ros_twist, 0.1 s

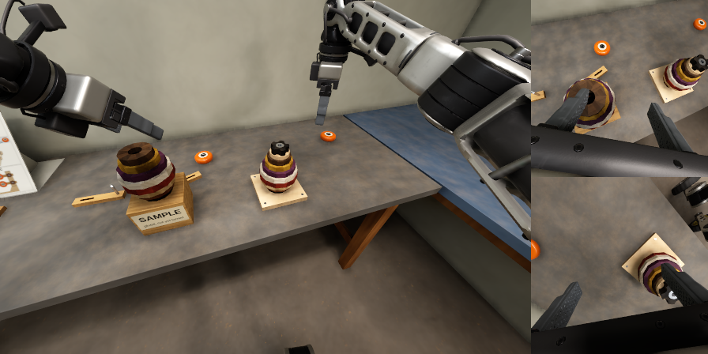R 603 -216 247, 0 0 -100, -92 39 0, 110. L 451 196 297, 60 -23 -77, -36 -93 0, 82. Base. Head -6 43. Camera 122 -9 462, 73 -8 -68, -11 -99 0

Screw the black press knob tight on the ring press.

finished: true
